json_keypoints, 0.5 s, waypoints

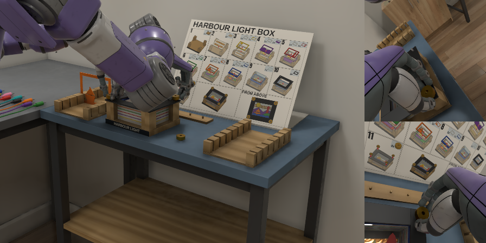R 595 -74 90, -1 1 -100, 91 -41 -1, 22, tips 15 28 124, 24 65 125, 6 64 125, -10 40 63. L 481 75 90, 1 0 -100, 5 100 0, 22, tips 14 -28 124, 24 -65 126, 6 -65 125, -10 -40 64. Base. Camera -519 -898 503, 77 55 -34, 59 -81 2
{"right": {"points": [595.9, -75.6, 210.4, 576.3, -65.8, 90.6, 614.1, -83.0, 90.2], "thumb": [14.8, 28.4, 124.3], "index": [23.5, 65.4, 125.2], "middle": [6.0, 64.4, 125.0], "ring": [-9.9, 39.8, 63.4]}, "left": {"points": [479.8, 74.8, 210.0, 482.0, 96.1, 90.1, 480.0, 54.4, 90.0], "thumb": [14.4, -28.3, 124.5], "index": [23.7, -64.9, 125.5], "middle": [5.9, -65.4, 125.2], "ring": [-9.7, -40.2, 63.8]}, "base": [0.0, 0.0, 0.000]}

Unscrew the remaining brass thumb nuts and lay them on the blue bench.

{"right": {"points": [595.7, -74.1, 210.2, 585.9, -68.4, 90.2, 605.3, -80.1, 90.2], "thumb": [16.4, 40.0, 121.6], "index": [22.7, 60.6, 124.0], "middle": [6.1, 59.9, 123.2], "ring": [-9.9, 40.1, 63.7]}, "left": {"points": [480.3, 74.6, 211.2, 483.2, 85.9, 91.3, 479.5, 63.5, 91.2], "thumb": [15.9, -37.7, 122.3], "index": [22.8, -60.4, 124.2], "middle": [5.8, -61.5, 124.1], "ring": [-9.8, -40.3, 63.6]}}
